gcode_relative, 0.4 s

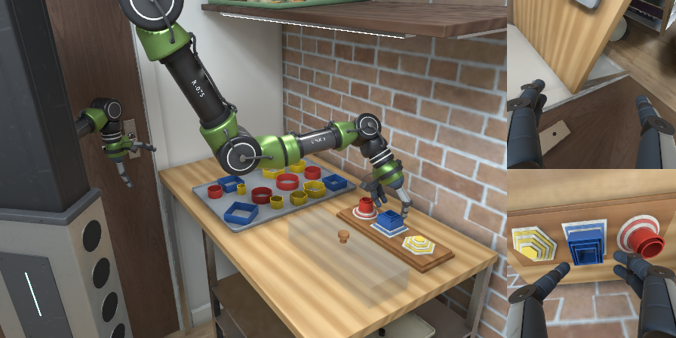R 322 -740 84, 18 -20 -96, 74 67 0, 63, tips 0 -40 145, 12 40 147, -12 40 147. L 457 78 100, 53 -27 -80, -76 27 -60, 126, tips 0 75 145, 12 -74 147, -12 -74 147. Base. Camera -713 -603 682, 88 21 -43, 21 -98 -4

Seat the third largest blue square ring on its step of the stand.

T1 G91 G1 X71.6 Y52.3 Z7.4 A0.0 B0.0 C0.0 S77.9
